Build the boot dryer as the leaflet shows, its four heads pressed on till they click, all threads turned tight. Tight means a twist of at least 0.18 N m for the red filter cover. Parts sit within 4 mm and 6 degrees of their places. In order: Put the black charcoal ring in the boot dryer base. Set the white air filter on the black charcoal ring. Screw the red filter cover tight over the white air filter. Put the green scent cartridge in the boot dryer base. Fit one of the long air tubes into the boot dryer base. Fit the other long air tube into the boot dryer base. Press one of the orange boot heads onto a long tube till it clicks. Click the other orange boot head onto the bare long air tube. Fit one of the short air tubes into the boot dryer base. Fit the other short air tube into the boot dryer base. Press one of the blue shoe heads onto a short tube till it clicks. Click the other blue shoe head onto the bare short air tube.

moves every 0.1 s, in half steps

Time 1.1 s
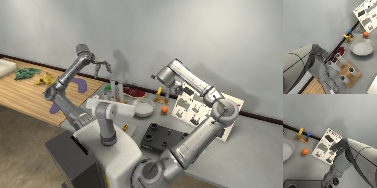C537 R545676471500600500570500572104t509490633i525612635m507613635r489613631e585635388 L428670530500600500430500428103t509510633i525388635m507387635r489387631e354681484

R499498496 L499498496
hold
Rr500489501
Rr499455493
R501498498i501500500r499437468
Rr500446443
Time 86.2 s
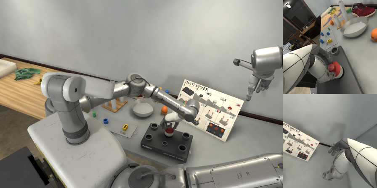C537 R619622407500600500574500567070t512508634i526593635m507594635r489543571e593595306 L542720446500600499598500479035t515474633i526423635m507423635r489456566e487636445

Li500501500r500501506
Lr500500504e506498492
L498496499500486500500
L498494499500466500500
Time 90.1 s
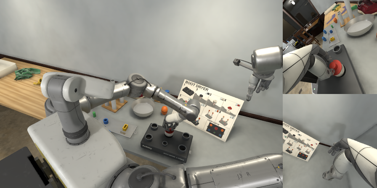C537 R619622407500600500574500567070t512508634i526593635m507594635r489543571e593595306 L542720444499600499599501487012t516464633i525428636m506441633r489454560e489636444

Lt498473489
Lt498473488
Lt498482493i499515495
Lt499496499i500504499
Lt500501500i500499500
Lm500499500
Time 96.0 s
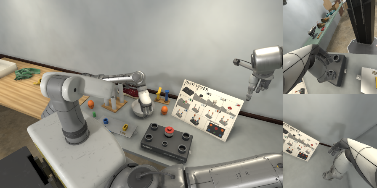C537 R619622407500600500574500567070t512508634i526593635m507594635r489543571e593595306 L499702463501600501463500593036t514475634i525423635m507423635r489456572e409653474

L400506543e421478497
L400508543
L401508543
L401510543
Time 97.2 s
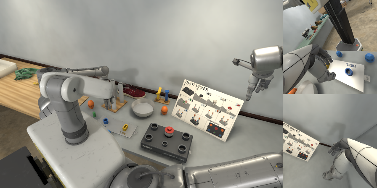C537 R619622407500600500574500567070t512508634i526593635m507594635r489543571e593595306 L434711492501600500463500593036t514475634i525423635m507423635r489456572e365636464

L404526538
L406534538
L414544534
L421552530
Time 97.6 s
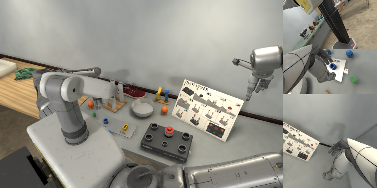C537 R619622407500600500574500567070t512508634i526593635m507594635r489543571e593595306 L414719500501600500463501593036t514475634i525423635m507423635r489456572e360637461

L436554526
L451550518e511528503
L467540510e514522505
L481528507
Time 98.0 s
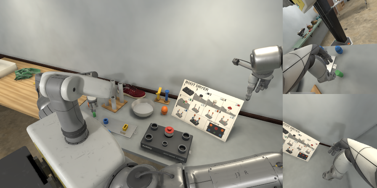C537 R619622408500600500574500567070t512508634i526593635m507594635r489543571e593595306 L404730505501600500463500593036t514475634i525423635m507423635r489456572e361642461

L492514502
hold
L499498496
hold
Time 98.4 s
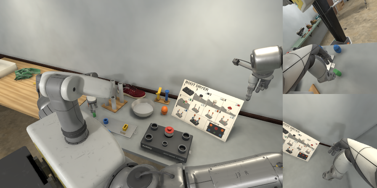C537 R619622407500600500574500567070t512508634i526593635m507594635r489543571e593595306 L403731505501600500463500593036t514475634i525423635m507423635r489456572e362643461

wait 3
L501496498
L503496497
L503496495
hold
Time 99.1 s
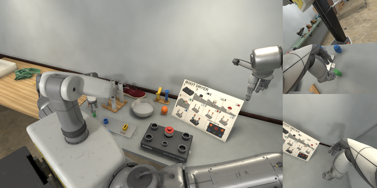C537 R619622407500600500574500567070t512508634i526593635m507594635r489543571e593595306 L404731505500600500463500593036t514475634i525423635m507423635r489456572e362643461

hold
L500510500
L500522502
L502528501
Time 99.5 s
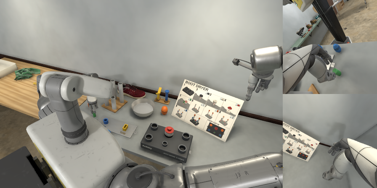C537 R619622407500600500574500567070t512508634i526593635m507594635r489543571e593595306 L404734505501600500463500593036t514475634i525423635m507423635r489456572e363645461

L502530501t500499500i500501500m500501500
L500528500t501496500i500505500m500504500
L500524498
L500518498m500504500
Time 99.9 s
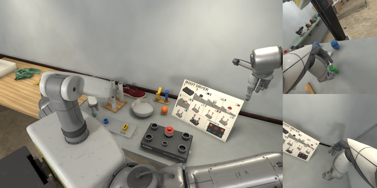C537 R619622407500600500574500567070t512508634i526593635m507594635r489543571e593595306 L404740506500600500463500593030t515472634i525427635m507426635r489456572e366650461

L501512496t500498500m500501500
Lt501488497i500506498m500505498r500500497
L500500498t500499500i501500500m500501500r500501500
Lt500497500i500502500m500502500r500500499
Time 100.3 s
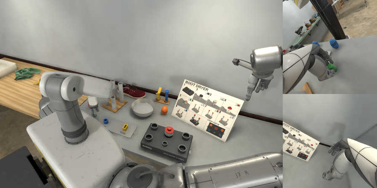C537 R619622407500600500574500567070t512508634i526593635m507594635r489543571e593595306 L404742506500600500463500593019t516465633i525431634m507430634r489457570e366652461

Lt500491498i499505499m500505499r500500498
Lt502478493i498512497m499511497r500500497
Lt499504501i500498501m500499501r500500502
Lt499497500i500502500m500501500r500500502
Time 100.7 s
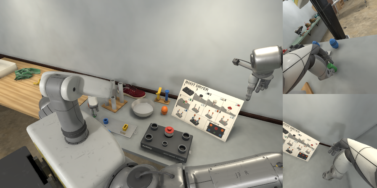C537 R619622407500600500574500567070t512508634i526593635m507594635r489543571e593595306 L404742506500600500463500593015t516463633i525432635m506432634r489457569e366652461

Lt501486495i499508497m500507497r500499499
Lt503473489i498513495m499512495r500500497
Lt502475490r500500497
Lt502475490i498513496m500513495r500500497
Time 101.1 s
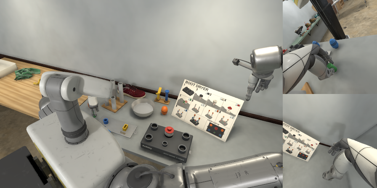C537 R619622407500600500574500567070t512508634i526593635m507594635r489543571e593595306 L404742506500600500463500593013t517462632i525433634m506432634r489456568e366652461

Lt502476490m500513495r500500497
Lt502476490r500500497
Lt502475490r500499497
Lt502475490r500499497
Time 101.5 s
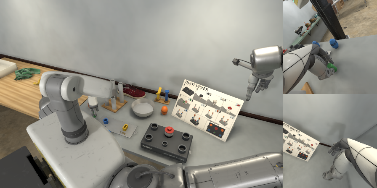C537 R619622407500600500574500567070t512508634i526593635m507594635r489543571e593595306 L404742506500600500463500593013t517462633i525433635m506432634r489456564e366652461

Lt502475490r500499497
Lt502476490r500499498
L501494498t501476490i498514495
L501476496t501476490r500498499
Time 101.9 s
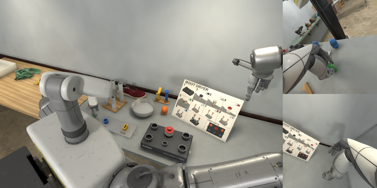C537 R619622407500600500574500567070t512508634i526593635m507594635r489543571e593595306 L404742506500600500463500593013t517462633i525433635m506432634r489455561e366652461

L504456493t501476490m500513494
L517438485t501476490
L534426477t501476490
L551420467t501476490e491452504
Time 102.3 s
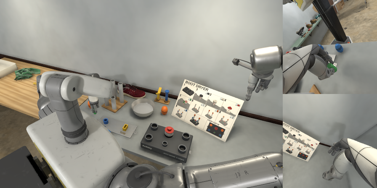C537 R619622407500600500574500567070t512508634i526593635m507594635r489543571e593595306 L408730503500600501463499593013t517462633i525433635m507432634r489453560e362644460

L564422459t501476490
L573428453498500500500t501476490
L578434450t501476490
L584444448t501476490i498513495
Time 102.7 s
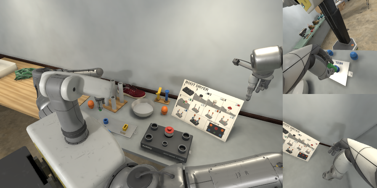C537 R619622407500600500574500567070t512508634i526593635m507594635r489543571e593595306 L423715494499600501463499593013t517462633i525433635m507432634r489453560e361635461

L588452447t501476490
L591460444t501476490
L593468442t501476490i498513496e536514520
L593474442t501476490e543520522
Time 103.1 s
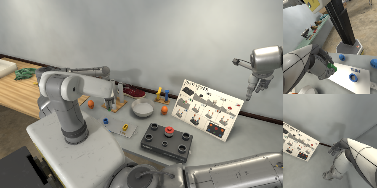C537 R619622407500600500574500567070t512508634i526593635m507594635r489543571e593595306 L443706483499600501463499593013t517462633i526434635m507432634r489453560e365635464

L595478442t501476490e545526522
L595484442t501476490e551532522
L594488440t501476490e562534524
L594490440t501476490
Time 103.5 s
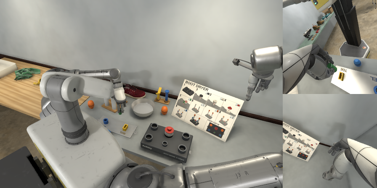C537 R619622407500600500574500567070t512508634i526593635m507594635r489543571e593595306 L464703470499600500463499593013t517462633i526434635m507432634r489453560e376641469

L594494440t501476490
L595496442t501476490
L594498440t501476490
L594500440t501476490
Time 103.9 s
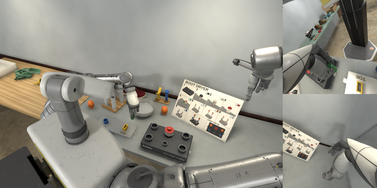C537 R619622407500600500574500567070t512508634i526593635m507594635r489543571e593595306 L485702457499600500463500593013t517462633i526434635m507432634r489453560e393649473

L592502438t500476490
L592504438t500476490e592524504
L590508439t500476490e595522499
L590514439t500476490e595530491
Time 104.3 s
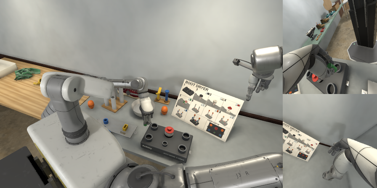C537 R619622407500600500574500567070t512508634i526593635m507594635r489543571e593595306 L505703444499600500463499593013t517462633i526434635m507432634r489453560e413655474

L588522441t500476490
L585532442t500476490
L579542445t500476490m499514494
L565548455t500476490
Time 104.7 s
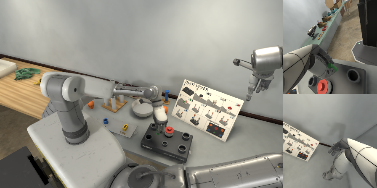C537 R619622407500600500574500567070t512508634i526593635m507594635r489543571e593595306 L525710432499600500463500593013t517462633i526434635m507432634r489453560e433662469

L551548467t500476490
L534540477t500476490
L519530485t500476490
L507516494t500476490
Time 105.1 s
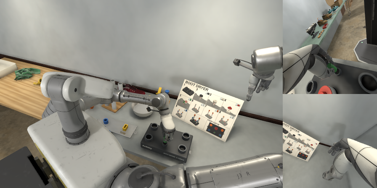C537 R619622407500600500574500567070t512508634i526593635m507594635r489543571e593595306 L534719426499600500463500593012t517462633i526434635m506433634r489453560e442668464

L500504500t500476490
Lt500476490
Lt500476490
Lt500476490
Lt500476490
Lt500476490
Lt500476490
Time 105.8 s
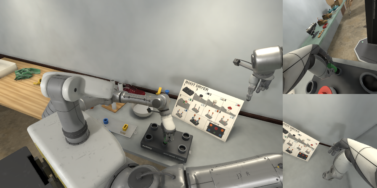C537 R619622407500600500574500567070t512508634i526593635m507594635r489543571e593595306 L534720426500600500463500593012t517462633i526434635m506433634r489453560e442668464

L494498501t500476490
L494500501t499476490
Lt499476490
Lt499476490m500514493
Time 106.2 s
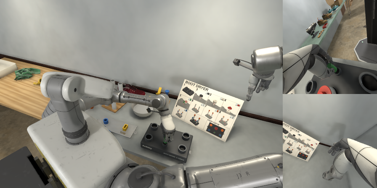C537 R619622407500600500574500567070t512508634i526593635m507594635r489543571e593595306 L534720426500600500463500593012t517462633i526434635m506433634r489453560e441668464

Lt499476490
Lt499476490
L496500501498500499500t499476490
L493502506493500496500t499476490
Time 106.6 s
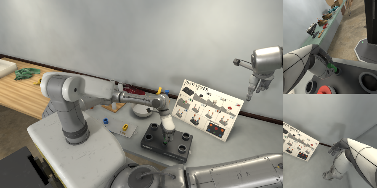C537 R619622407500600500574500567070t512508634i526593635m507594635r489543571e593595306 L534720426501600499463501593012t517462633i526434635m506433634r489453560e441668464

L492506508493500496500t499476490
L493508506t499476490
L496510501t499476490
L500512498t499476490
